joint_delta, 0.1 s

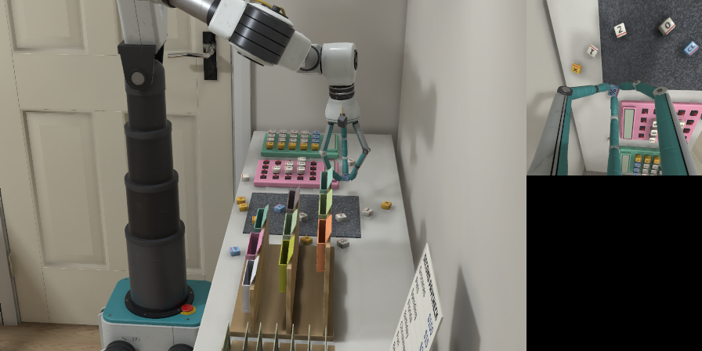R joints 74 36 -108 110 62 -68 -68, 511 -98 71, 8 1 -100, -86 51 -6, 22, tips 0 -17 199, 16 9 200, -15 9 199. Torso joints 487. Base. Camera 465 -1842 853, -8 91 -41, 100 9 0

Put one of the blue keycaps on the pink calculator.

R489449487548466477512485t500503499i496497499m504498499 B500500500
